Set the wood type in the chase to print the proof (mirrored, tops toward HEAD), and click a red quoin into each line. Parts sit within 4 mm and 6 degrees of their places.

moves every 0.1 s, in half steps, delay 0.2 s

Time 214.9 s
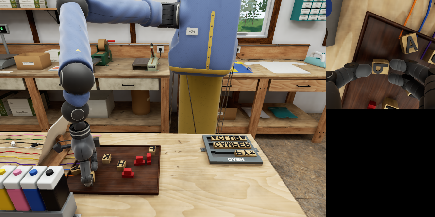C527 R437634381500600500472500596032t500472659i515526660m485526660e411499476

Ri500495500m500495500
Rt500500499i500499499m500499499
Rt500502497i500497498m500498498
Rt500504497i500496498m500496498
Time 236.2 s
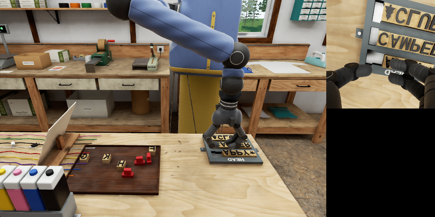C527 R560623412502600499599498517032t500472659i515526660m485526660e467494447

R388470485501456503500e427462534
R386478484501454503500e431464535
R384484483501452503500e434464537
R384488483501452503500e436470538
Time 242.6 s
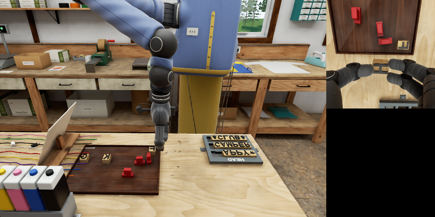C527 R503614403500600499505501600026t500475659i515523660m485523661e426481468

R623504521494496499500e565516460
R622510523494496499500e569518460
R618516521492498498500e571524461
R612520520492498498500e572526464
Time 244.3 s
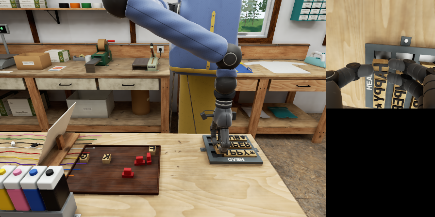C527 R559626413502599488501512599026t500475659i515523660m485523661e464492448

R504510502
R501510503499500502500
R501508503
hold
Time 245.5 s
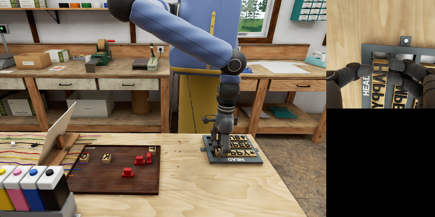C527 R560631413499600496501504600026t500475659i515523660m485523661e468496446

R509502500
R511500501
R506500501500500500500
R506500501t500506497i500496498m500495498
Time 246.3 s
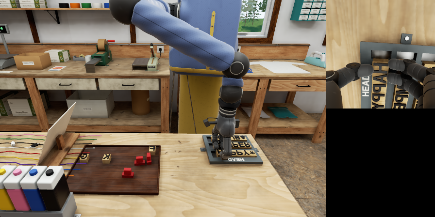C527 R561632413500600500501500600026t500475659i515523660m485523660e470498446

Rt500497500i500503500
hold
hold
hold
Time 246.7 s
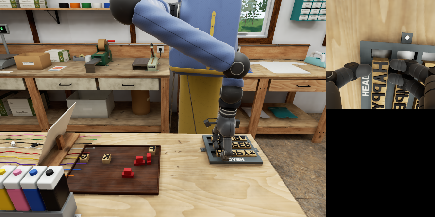C527 R561633413500600500501500600033t500471659i515527660m485527660e470498445

Rt500501500
Rm500499500
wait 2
R498486499t500505500i500495500m500495500
R494472499m500495500
R478458495i500495500m500495500
R458450489t500503500i500495500m500495500
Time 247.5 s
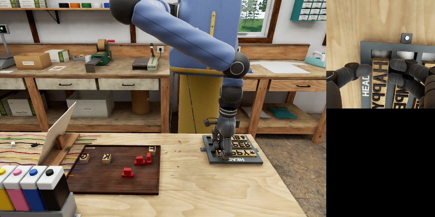C527 R561632412500600500501500600030t500473659i515526660m485525660e470497446

R431448481i500495500m500496500e446462521
R408450473502502501500t500503499m500497500e433460527
R396458469t500500499i500499500e427470531
R390466468500502500500t500502498i500498499m500497499e425476534
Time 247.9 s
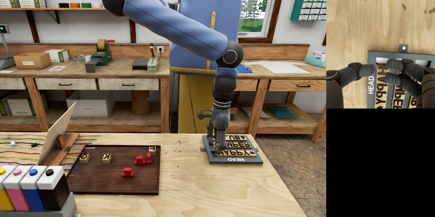C527 R552622410500600500501500600019t500478659i515519660m485519660e461490449

R388476467t500500499i500499500m500499500e426480535
R386482468t500502499i500497499m500498499
R386488468t500501501i500501500m500501500
R386494468500502500500i500501500
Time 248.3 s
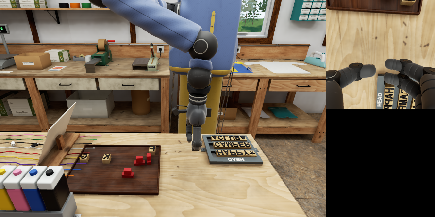C527 R528615403500600500502500600015t500480658i515517660m485517660e445483456

R387500466e447502531
R387504466e459500526
R390508468
R394514470499502502500
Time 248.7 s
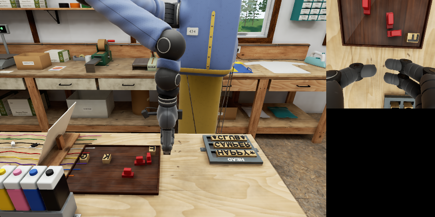C527 R502614395501600500503500600014t500481658i515517660m485517660e431482464

R407520475
R426524478
R445524484
R462524491
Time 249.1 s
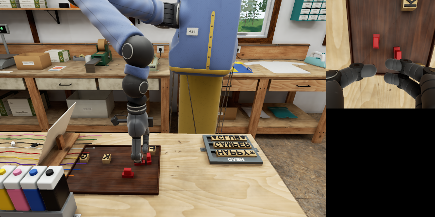C527 R479617388501600500503500600014t500481658i515517660m485517660e423484469

R480520496
R493512496
R500504500
hold
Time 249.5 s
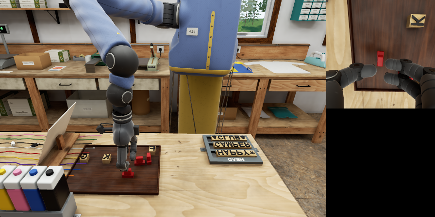C527 R470623385500600500503500600014t500481658i515517660m485518660e420488470

hold
hold
hold
hold
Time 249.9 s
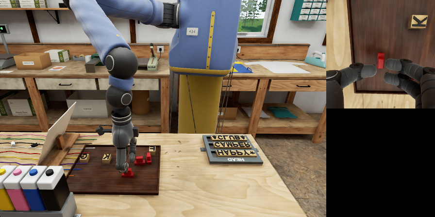C527 R469624385500600500503500600014t500481658i515517660m485518660e420488470

hold
R504496500
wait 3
R502506505
R502514505
R502518505
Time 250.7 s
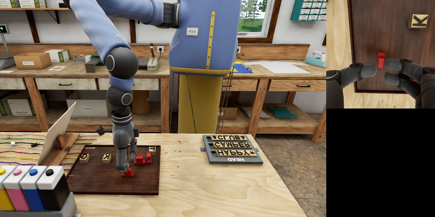C527 R470624385500600500503500600014t500481658i515517660m485518660e420488470

R501518503
R502516501e509512491
R502512501
R504506502
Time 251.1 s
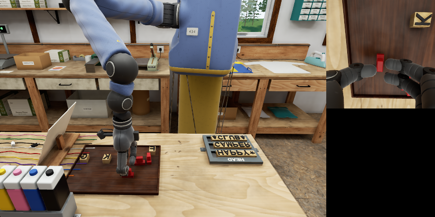C527 R470628386500600500503500600014t500481658i515517660m485518660e420491470

R501502503
hold
Rt500504500i500496500m500496500
Rt500505500i500495500m500495500
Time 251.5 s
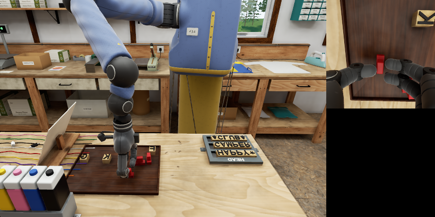C527 R470630385500600500503500600014t500481658i515517660m485518660e421492469

Rt500505500
Rt500504500i500495500m500495500
Rt500501499i500499499m500499499
Rt500505496i500495497m500495497
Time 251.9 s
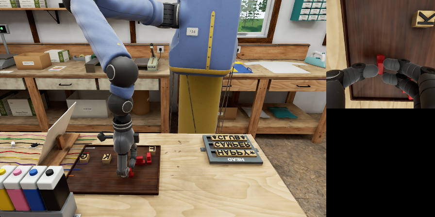C527 R470630385500600500503500600007t500484659i515514660m485514660e421491469

Rt500510493i500492495m500492495
Rt500511493i500491495m500491495
Rt500512493i500490495m500490495
R504492502
R504486502
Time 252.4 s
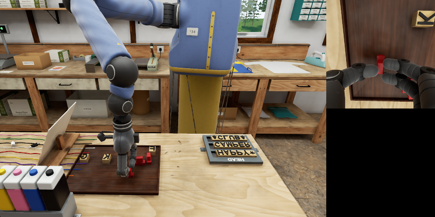C527 R470630385500600500503500600007t500484659i515514660m485514660e421491469

R502476501
R502468501
R502462501
R504462502
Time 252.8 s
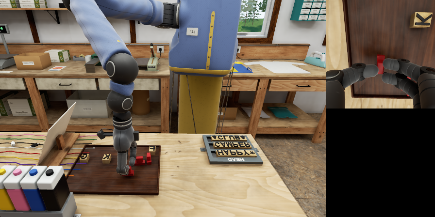C527 R470627385500600500503500600007t500484659i515513660m485513660e421490469

R504474502
R502488501
hold
hold
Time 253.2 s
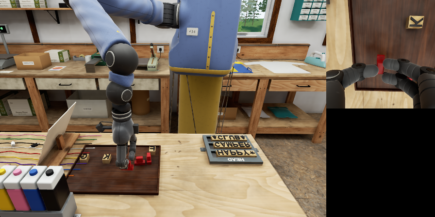C527 R470621386500600500503500600007t500484659i515513660m485513660e420486471

R510486503500508500500
R520474506500516500500
R539466512500528500500
R559466521500538500500
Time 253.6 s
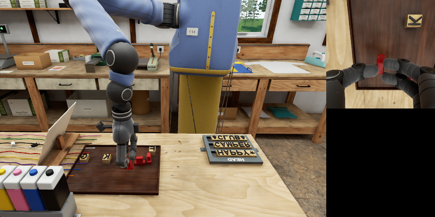C527 R471620386500600500508500600007t500484659i515513660m485513660e420486471

R585466528499546502500e518498487
R606468535499554502500e527502480
R619474537496558498500e525514479
R620484539495560497500e522520480
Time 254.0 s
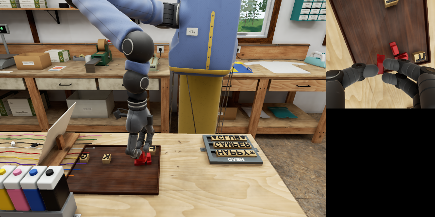C527 R485613390500600499537501593007t500484659i515513660m485513660e421485470

R621490540494564494500e532524474
R622494539494564494500
R621502540493564492500
R621506540493562492500
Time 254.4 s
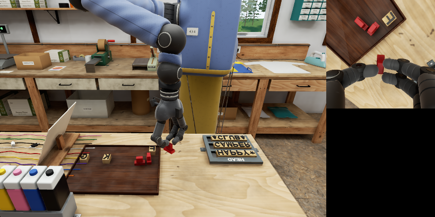C527 R511610398501600494574503567007t500484659i515513660m485513660e427487465

R618512539493558492500e550540466
R613518538493554492500e555538466
R598524533494550490500e549536472
R581526528496542491500e542540477
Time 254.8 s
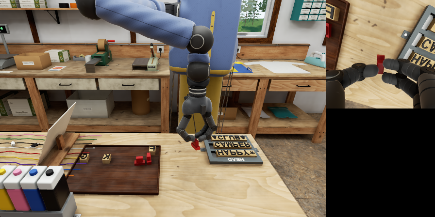C527 R536612407503599488596500528007t500484659i515513660m485513660e437494458

R561526522497530494500
R543526517496518495500
R525522509497508496500
R511516506
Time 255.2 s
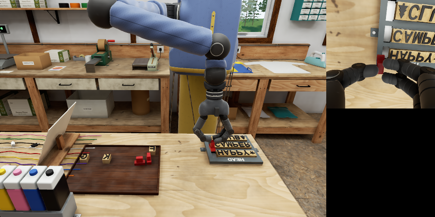C527 R552619412504599484600496501007t500484659i515513660m485513660e448502453

R504506502500500500500
hold
hold
hold
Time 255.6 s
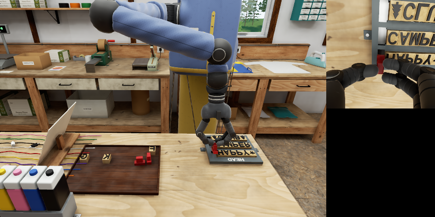C527 R554622413505598483600495498007t500484659i515513660m485513660e450505452

R502500501
R504504502
R503508504499500497500
R503510504
R501510503
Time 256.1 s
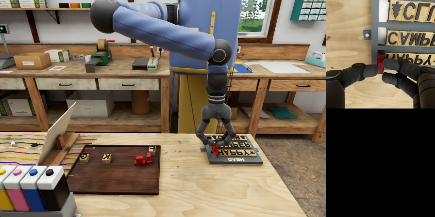C527 R554623413505598483600494499007t500484659i515513660m485513660e450506452

R505506503
R508502502
R506504501
R503506499
